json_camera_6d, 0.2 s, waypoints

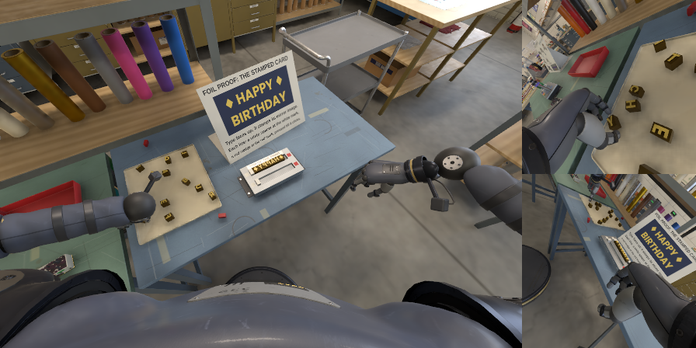R 311 53 605, -5 51 86, -93 -34 15, 21, tips 15 22 125, 15 72 126, 7 43 74, -10 40 66, -21 39 59. L -412 149 669, -6 52 85, 98 19 -5, 21, tips 15 -21 125, 15 -72 126, 6 -43 74, -10 -40 66, -22 -39 60. Base. Camera 676, 0 -52 -85
{"right": {"position": [0.311, 0.053, 0.605], "rotation": [-0.374, 0.786, -0.492, -0.926, -0.345, 0.153], "gripper": 0.021, "thumb": [0.015, 0.022, 0.125], "index": [0.015, 0.072, 0.126], "middle": [0.007, 0.043, 0.074], "ring": [-0.010, 0.040, 0.066], "little": [-0.021, 0.039, 0.059]}, "left": {"position": [-0.412, 0.149, 0.669], "rotation": [0.186, -0.834, 0.520, 0.981, 0.188, -0.050], "gripper": 0.021, "thumb": [0.015, -0.021, 0.125], "index": [0.015, -0.072, 0.126], "middle": [0.006, -0.043, 0.074], "ring": [-0.010, -0.040, 0.066], "little": [-0.022, -0.039, 0.060]}, "base": [0.000, 0.000, 0.000]}

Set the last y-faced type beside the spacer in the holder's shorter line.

{"right": {"position": [0.310, 0.053, 0.604], "rotation": [-0.373, 0.789, -0.489, -0.927, -0.343, 0.153], "gripper": 0.021, "thumb": [0.015, 0.022, 0.125], "index": [0.015, 0.072, 0.125], "middle": [0.006, 0.044, 0.074], "ring": [-0.010, 0.040, 0.065], "little": [-0.021, 0.040, 0.059]}, "left": {"position": [-0.412, 0.150, 0.668], "rotation": [0.187, -0.834, 0.518, 0.981, 0.188, -0.050], "gripper": 0.022, "thumb": [0.015, -0.022, 0.125], "index": [0.015, -0.072, 0.126], "middle": [0.006, -0.044, 0.074], "ring": [-0.010, -0.041, 0.065], "little": [-0.021, -0.039, 0.060]}, "base": [0.000, 0.000, 0.001]}
